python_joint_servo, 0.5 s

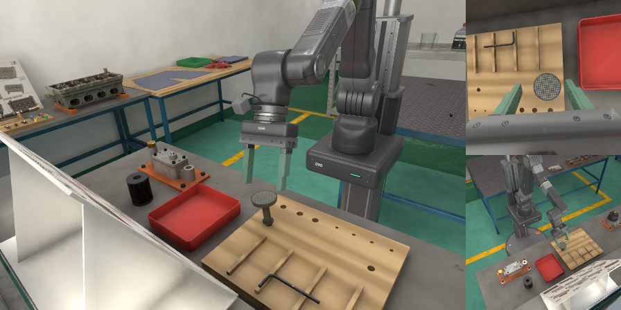R joints -7 31 84 8 41 1, 633 22 127, 39 14 -91, 3 -99 -14, 72. Torso joints 441. Base. Camera 1056 329 465, -65 -60 -46, -65 76 -7
arm.servo_j([-0.114, 0.540, 1.463, 0.142, 0.723, 0.024])
arm.gripper.move(0.072)
torso.move(0.441)
base.move(0.000, 0.000, 0.000)

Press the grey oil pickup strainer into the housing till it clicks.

arm.servo_j([-0.110, 0.549, 1.467, 0.162, 0.714, -0.002])
